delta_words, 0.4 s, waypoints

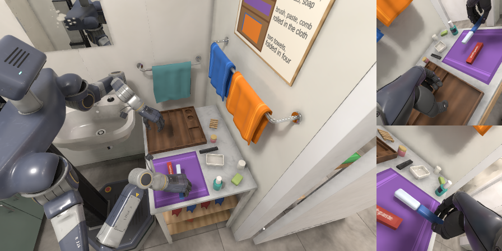R -37 769 327, 12 99 3, 97 -12 23, 16, tips 15 29 125, 21 60 126, 4 59 125, -12 58 121, -28 56 109. L -188 717 628, 0 100 0, -98 0 21, 35, tips 15 -22 124, 21 -71 125, 4 -72 125, -12 -73 121, -27 -75 109. Base. Camera 850, -1 74 67, 100 1 0

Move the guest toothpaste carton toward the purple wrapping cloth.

R left 14 down 25 away 47 tipaway 0 close 15t499512497i499493498m500497499r499498500l500500500 L left 20 away 14 cw 4 open 1t500500500r500500500l500500500
